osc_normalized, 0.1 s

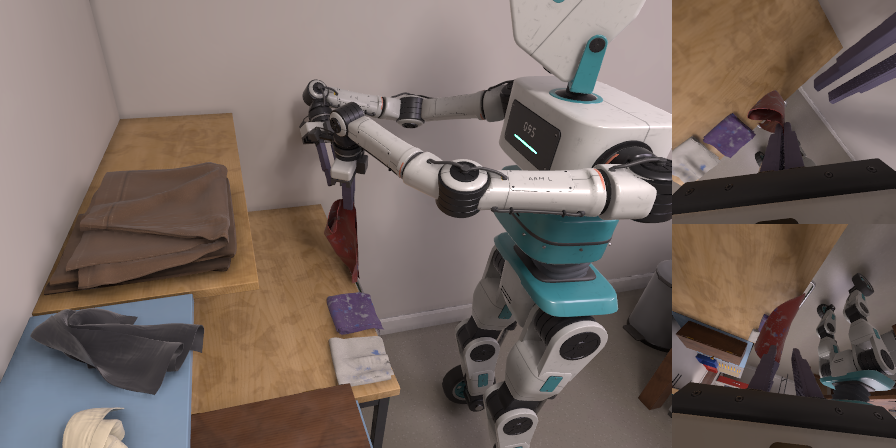R 528 -234 1014, -19 65 -74, -90 -41 -12, 29. L 507 -132 1001, -9 -25 -96, -39 -88 26, 3. Base. Camera 656 825 1575, -10 -83 -55, -99 10 3

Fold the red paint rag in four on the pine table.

[0.000, 0.000, 0.008, 0.000, 0.000, 0.000, 0.55, 0.003, 0.006, 0.030, 0.033, -0.015, -0.080, 0.96, 0.000, 0.000, 0.000]
